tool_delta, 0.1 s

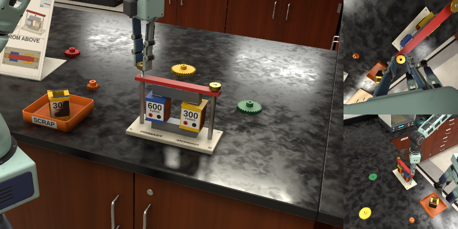R -56 444 1091, 0 100 1, 64 0 -77, 27. Base. Camera 649, 2 48 87, 100 -5 0

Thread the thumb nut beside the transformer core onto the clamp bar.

R501500505500500500473 B500500500
